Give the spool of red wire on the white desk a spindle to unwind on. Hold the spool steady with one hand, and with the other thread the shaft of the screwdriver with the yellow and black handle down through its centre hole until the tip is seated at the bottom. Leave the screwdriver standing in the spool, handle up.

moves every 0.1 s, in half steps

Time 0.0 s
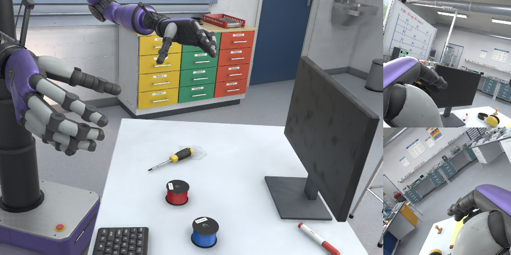C526 R460581442595531502502499400168t526482716i537682718m507683719r478684713l451681680e275599503 L502595614505544410409539514168t526518716i537318718m507317719r478316713l451319680e386585776

R498498500 L498496500
L496498499
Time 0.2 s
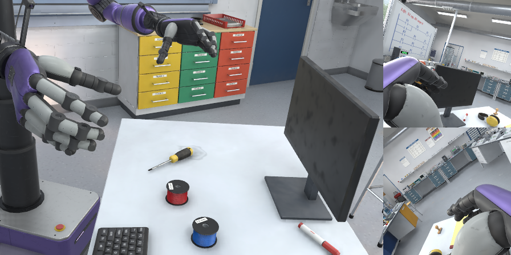C526 R460581442595531502502499400168t526482716i537682718m507683719r478684713l451681680e275599503 L502594614505544410409539515168t526518716i537318718m507317719r478316713l451319680e386585776

Li501500500m501500500r500518502l500504502
L496498501i503500500m502500500r501572489l503539511
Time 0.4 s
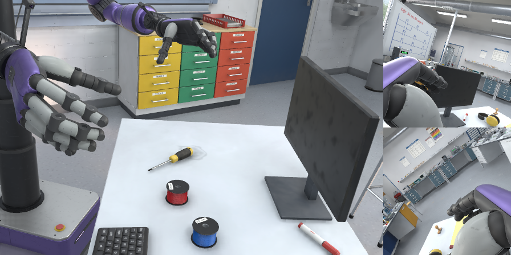C526 R460581442595531502502499400168t526482716i537682718m507683719r478684713l451681680e275599502 L502594614505544410409539515168t526518716i537318718m508317719r478329714l451323682e386585776

Li504500500m503500500r503602448l510593492
Lm503500500r504586407l513605443
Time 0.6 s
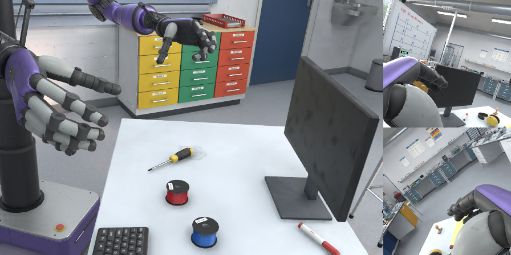C526 R460581442595531502502499400168t526482716i537682718m507683719r478684713l451681680e275599502 L502595614504544410409539515168t526519716i540318718m510317719r479411679l457394684e386585776

R496498501 Lr503538420l509565421
Lr502506459l502517439
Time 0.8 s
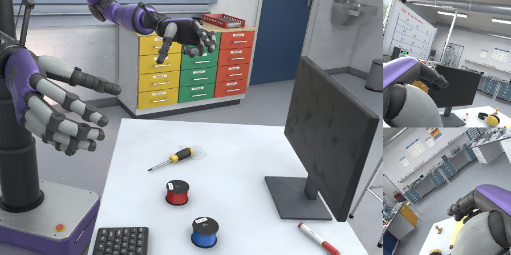C526 R460581442595531502502499400168t526482716i537682718m507683719r478684713l451681680e275599502 L502594614505544410409539515168t526519716i541318718m511317719r482430621l463435621e386585776

Ll500499478
Lr501500497l500497492
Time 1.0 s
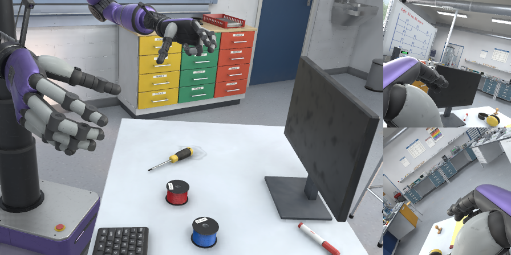C526 R460581442595531502502499400168t526482716i537682718m507683719r478684713l451681680e275599502 L502594614505544410409539514168t526519716i541318718m511317719r483430618l462433610e386585776

Ri499500500m500497500 Lr500500498l501498495
Ri496500500m500466497r500482502l500496502
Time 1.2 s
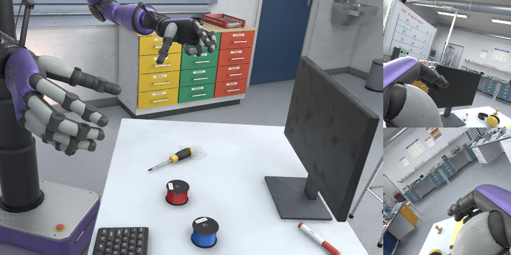C526 R460581442595531502502499400168t526482716i536682718m507680719r478683713l451681680e275599502 L502594614505544410409539514168t526519716i541318718m511317719r483430616l463431606e386585776

Ri493500499m501423474r501428488l503461511
Ri492500499m503406433r503398448l510407492
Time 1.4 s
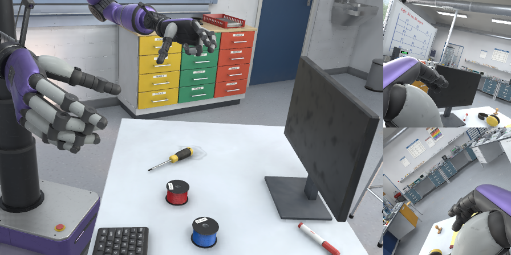C526 R460581442595531502503499400144t526482716i531682718m507622704r478631709l453654689e275599502 L502594614505544410409539515168t526519716i541318718m511317719r483430616l463431605e386585776

Ri494501499m503434426r504415407l513395443
Rm503473448r503462421l509435421
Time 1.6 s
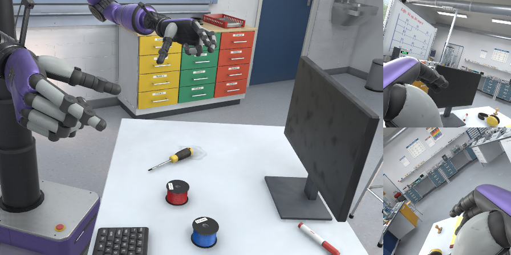C526 R460581442595531502503499400123t526481716i527683717m510578647r482571639l462570649e275599502 L502594614505544410409539515168t526519716i541318718m511317719r483430616l463431605e386585776

Ri499500500m501494480r502493459l502483439
Rm501498489l500501478
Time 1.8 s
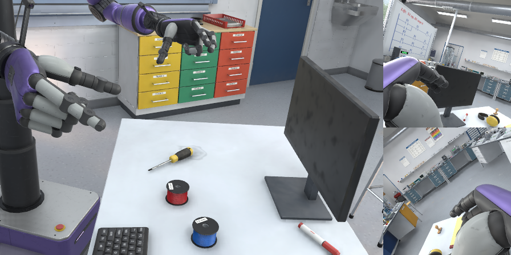C526 R460581442595531502502499400122t526481716i527683717m511576637r482570618l462567611e275599502 L502594614505544410409539515168t526519716i541318718m511317719r483430616l463431605e386585776

Rm500500492r501500497l500503492
R498500502t500502501i499493502l501501495 Lt500498501i501503501m500502500
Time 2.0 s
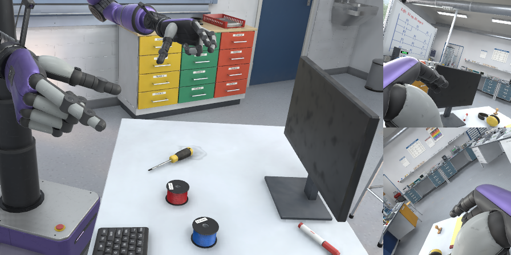C526 R460581442595531502502499400121t526481716i527682717m511576631r483570617l462568608e275599502 L502594614505544410409539515168t526519716i541318718m511317719r483430616l463431605e386585776

R506518511498492502500t500510501i499483502 L499508490504502499500t500490502i501513501m500510500
R519542522495482505500t500513502i500482502l501500498 L501522476510506499500t500489502i500515501m500512500
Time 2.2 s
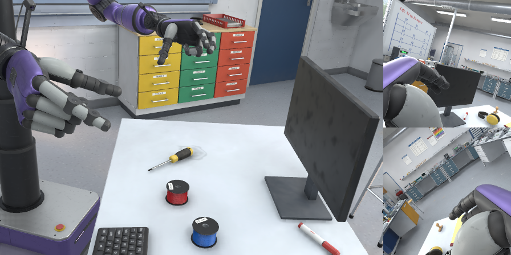C526 R462584444594533505506498400110t526486717i526669720m511576630r483570616l463568605e275599501 L502596613504545411409539516160t527512718i542328720m511324719r483430616l463431605e387585775

R530564528493474507500t500513501i500488500e504472431 L503532463514508498500t500488501i500511500m500512500
R535576532493468507500i500489500e508462412 L505536461516508498500t500490500i500510500m500512500
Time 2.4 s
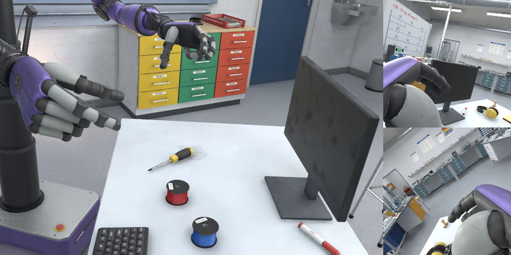C526 R463586445594533509511497401098t526495718i526662720m511576630r483570616l463568605e273597498 L503601609501550413410539521146t527505718i541334720m511331719r483430616l463431605e392583774

R498508498503500504500t501503502i500509500 L495490507498498500500t500491499i500511500m500512500
R504496501500500500500t500496499 Lt500491499i500511499m500512500
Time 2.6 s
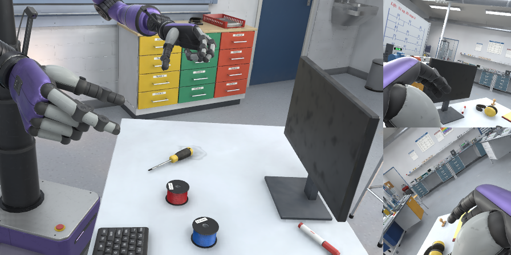C526 R464587445594533509511497401098t527497720i526666720m511576630r483570616l463568605e273597498 L503598610502548412410539520132t527499718i541342720m511339719r483430616l463431605e394583774

Rt499494498 Lt500490500i500510500m500512500
Lt499488500i500512500m500512500
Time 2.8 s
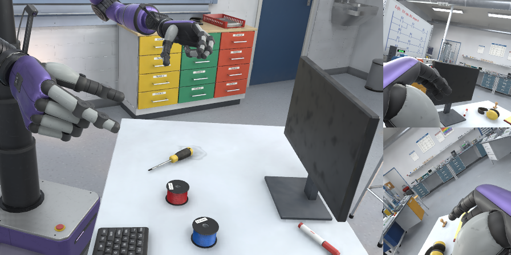C526 R463585446594533509511496401105t526493718i526672720m511576630r483570616l463568605e274597498 L502598611503548412410539519118t527492718i541349719m511347719r483430616l463431605e391584775

R499504496t500498499 Lt500488500i500513500m500512500
Lt500490500i500512500m500512500
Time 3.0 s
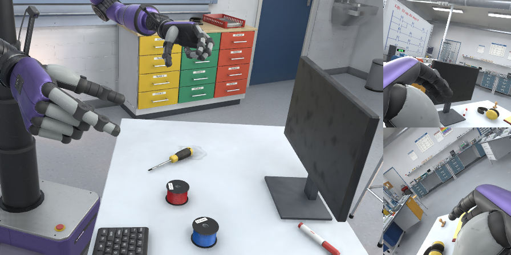C526 R464587445594533509510497401106t526492718i526672720m511576630r483570616l463568605e274597498 L503598610502548412410539519102t526484718i541358719m511355719r483430616l463431605e391584774

Lt500490500i500512500m500512500
Lt500490500i500512500m500512500
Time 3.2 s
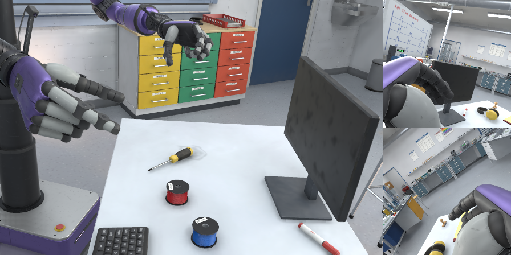C526 R464586446594533509511497401106t526492718i526672720m511576630r483570616l463568605e274597498 L503598611502548412410539519089t526479718i541365720m511363719r483430616l463431605e391584774

Lt500490500i500512500m500512500
Lt500490500i500505500m500512500
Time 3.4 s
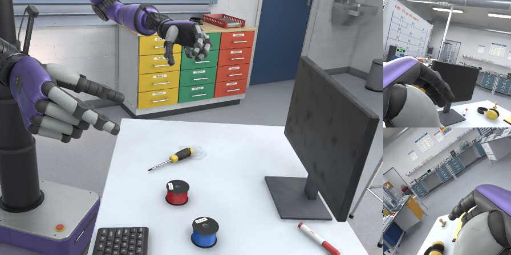C526 R464586445594533509510497401106t526492718i526672720m511576630r483570616l463568605e274597498 L503598610502548412410539519075t526472718i541373719m511371719r483430616l463431605e391584775

Lt500490500i500505500m500505500
Lt500490500i500504500m500504500
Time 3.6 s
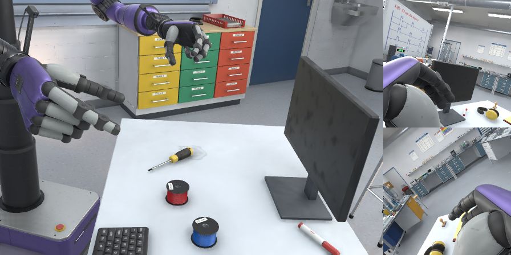C526 R464586446594533509511497401106t526492718i526672720m511576630r483570616l463568605e274597498 L503598611502548412410539519065t526466718i541374719m511375719r483430616l463431605e391584774

Lt500499500i500502500
Lt500493499i500506499m500507499r500500497l500500497
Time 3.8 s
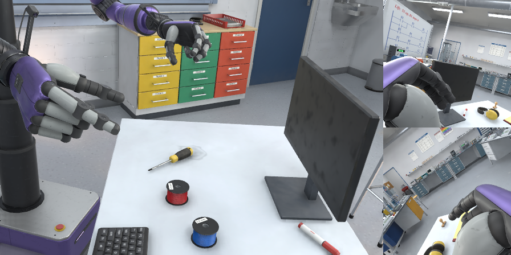C526 R464586446594533509510497401106t526492718i526672720m511576630r483570616l463568605e274597498 L503598611502548412410539519061t526464718i541376719m511376719r483430616l463431605e391584775

Lt500496500i500501500m500501500r499500500l500501500
L492496497500502500500t500492499i500504499m500503499r500500498l501500498
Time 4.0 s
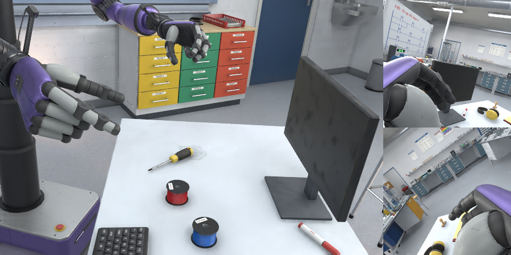C526 R464586446594533509511497401106t526492718i526672720m511576630r483570616l463568605e274597498 L503598610502548412410539519054t527459717i541379719m511379719r483430614l462432604e391584774

L481494495500508500500t500501500i500498500m500498500r500500502l501500501e554462513
L474492489500512500500t500501500e579438527
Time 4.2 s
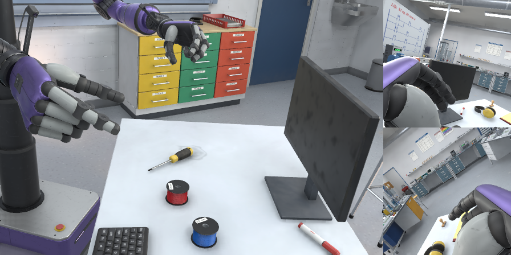C526 R464586446594533509511497401106t526492718i526672720m511576630r483570616l463568605e274597498 L500598610500548412411539522054t526459717i541379719m511379719r483430615l463431604e393582776

L472490488498514500500e598416535
L468490488500516500500e612396539
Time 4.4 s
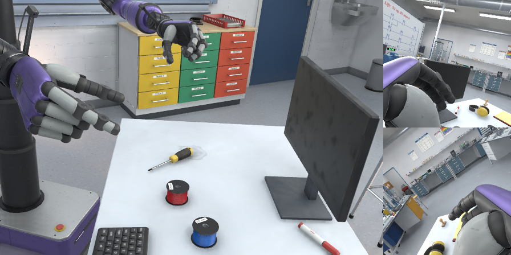C526 R464586446594533509511497401106t526492718i526672720m511576630r483570616l463568605e274597498 L498597608495547412412540526056t526460717i541378719m511378719r483430616l463431604e399576780

L468490486500516500500e622382531
L470488488500514502500e622378521
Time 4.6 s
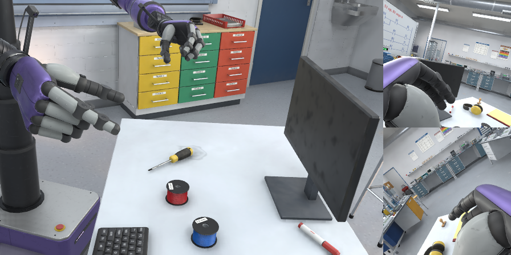C526 R464586446594533509510497401106t526492718i526672720m511576630r483570616l463568605e274597498 L495596607491547412414541530056t526460717i541377719m511378719r483430616l463431604e406567784

L477494495501510504500
L477492495502510502500
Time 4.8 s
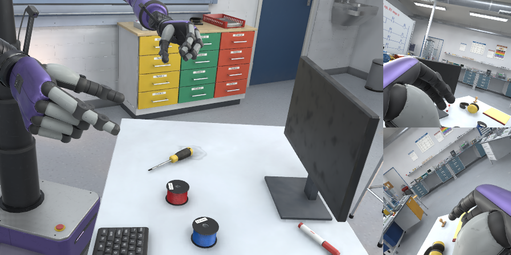C526 R464586446594533509510497401106t526492718i526672720m511576630r483570616l463568605e274597498 L493597607488546412414540532056t526460717i541377719m511378719r483430616l463431604e414559787

L477492493502510502500
L477490493502510502500
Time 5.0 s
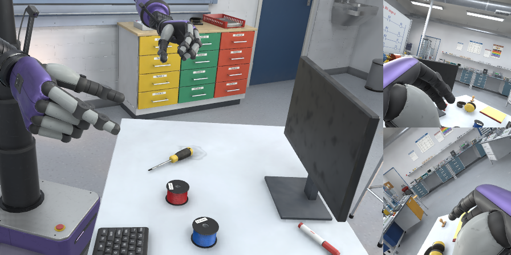C526 R464586446594533509510497401106t526492718i526672720m511576630r483570616l463568605e274597498 L492596607486546412415540535056t526460717i541377719m511378719r483430616l463431604e420551788

L479492493504510501500
L479492493502512500500
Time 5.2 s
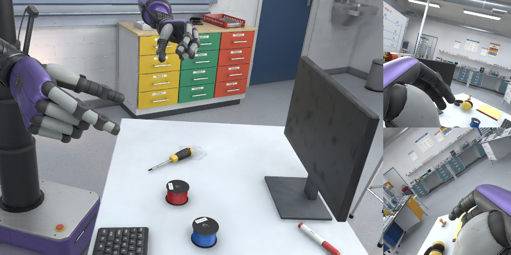C526 R464586446594533509510497401106t526492718i526672720m511576630r483570616l463568605e274597498 L490596606483547413416540537056t526460717i541377719m511378719r483430616l463431604e424545789

L479492491502512500500
L474492489502514502500
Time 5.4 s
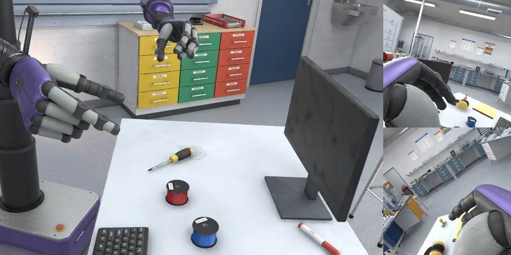C526 R464586446594533509510497401106t526492718i526672720m511576630r483570616l463568605e274597498 L488595606480547414418540541056t526460717i541377719m511378719r483430616l463431604e429538788

L461490483502520502500e573422457
L455488482502524500500e572422452
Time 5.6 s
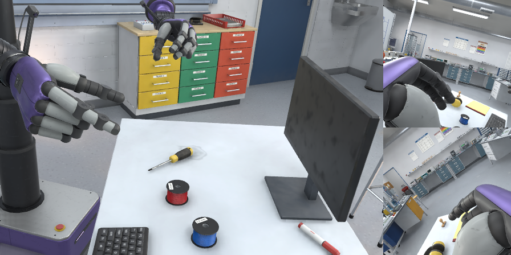C526 R464586446594533509510497401106t526492718i526672720m511576630r483570616l463568605e274597498 L484594604474547415421540546056t526460717i541377719m511378719r483430616l463431604e434532786

L449488479504528499500e573422443
L440484474502534500500e575420433
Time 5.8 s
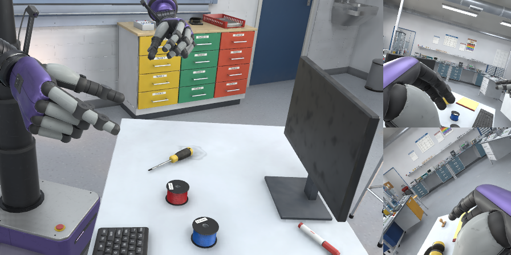C526 R464586446594533509510497401106t526492718i526672720m511576630r483570616l463568605e274597498 L478593602466547418426540554056t526460717i541377719m511378719r483430616l463431604e439526784

L429482470502538502500e579420416
L425484468504542501500e579418404
